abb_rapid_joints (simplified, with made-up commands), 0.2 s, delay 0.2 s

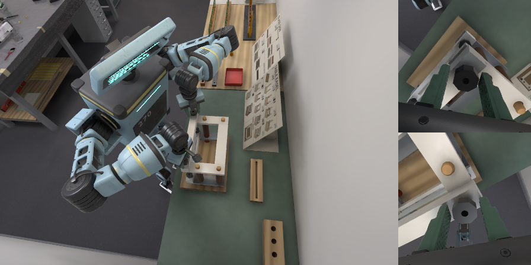R joints 133 38 -100 111 -67 89 64, 406 -150 297, 0 0 -100, 13 -99 0, 40. L joints 126 29 -85 124 -66 92 -120, 303 76 296, 0 0 -100, 61 79 0, 40. Torso joints 487. Base. Camera 704 -377 1084, -34 40 -85, 85 52 -9
T_ROB_R: MoveAbsJ [133.0,37.7,-100.0,110.7,-66.8,89.4,63.7], v10, fine, tool0;
T_ROB_R: g_MoveTo 39.7;
T_ROB_L: MoveAbsJ [126.1,28.6,-84.9,124.5,-65.9,91.5,-120.5], v10, fine, tool0;
T_ROB_L: g_MoveTo 39.9;
Set_torso [486.7];
Set_base [0.0,0.0,0.0];

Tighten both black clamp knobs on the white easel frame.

T_ROB_R: MoveAbsJ [128.4,38.2,-95.1,110.9,-69.2,92.4,15.5], v100, fine, tool0;
T_ROB_L: MoveAbsJ [132.9,28.6,-92.1,124.5,-63.2,85.6,-73.6], v150, fine, tool0;
Set_torso [487.8];
